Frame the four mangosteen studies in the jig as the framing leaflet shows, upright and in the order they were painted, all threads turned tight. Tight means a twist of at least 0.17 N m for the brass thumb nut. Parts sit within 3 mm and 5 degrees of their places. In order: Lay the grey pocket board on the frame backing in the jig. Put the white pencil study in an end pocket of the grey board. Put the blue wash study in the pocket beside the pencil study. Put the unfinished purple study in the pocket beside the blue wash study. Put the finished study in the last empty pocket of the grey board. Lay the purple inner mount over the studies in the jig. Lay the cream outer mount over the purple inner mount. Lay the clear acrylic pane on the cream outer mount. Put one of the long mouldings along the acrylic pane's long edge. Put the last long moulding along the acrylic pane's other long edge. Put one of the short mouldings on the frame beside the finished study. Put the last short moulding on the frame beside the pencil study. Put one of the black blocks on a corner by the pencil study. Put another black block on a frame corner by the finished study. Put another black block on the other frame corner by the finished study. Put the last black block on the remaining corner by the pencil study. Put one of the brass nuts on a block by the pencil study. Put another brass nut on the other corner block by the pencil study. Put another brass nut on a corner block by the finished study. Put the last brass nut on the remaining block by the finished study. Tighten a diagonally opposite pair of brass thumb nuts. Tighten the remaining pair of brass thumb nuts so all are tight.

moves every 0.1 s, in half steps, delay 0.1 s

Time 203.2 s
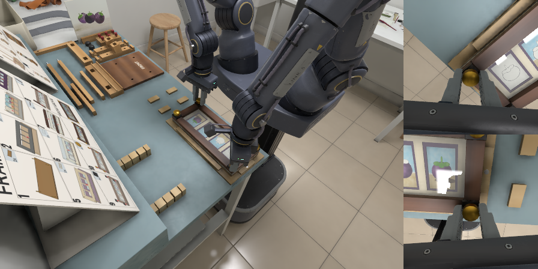C550 R511651413500600500438500578023e483530450 L538651344500600500530500595024e571523357

R503498501500612500500 L501498502500612500500
R503498501500614500500 L501498502500612500500
R503498501500614500500 L501498502501612502500e528510461
R502498499500612500500 L501498502501612502500
R502498499500608500500 L500498500498608501500
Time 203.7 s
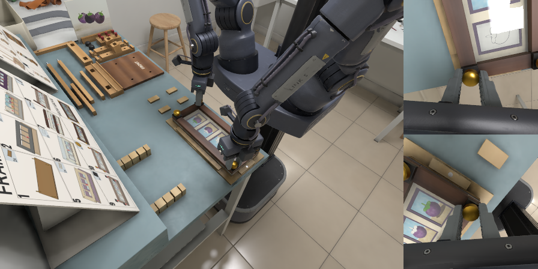C550 R511651413500600500537500593023e489526447 L538651344500600500598500521024e577525348

R502498499500610500500 L500498500498610501500
R502498499500610500500 L501498502501610502500e527516464
R502498499500612500500 L501498502501612502500
R502498499500612500500 L501498502500610500500
R502498499500610500500e522490486 L501498502498608501500
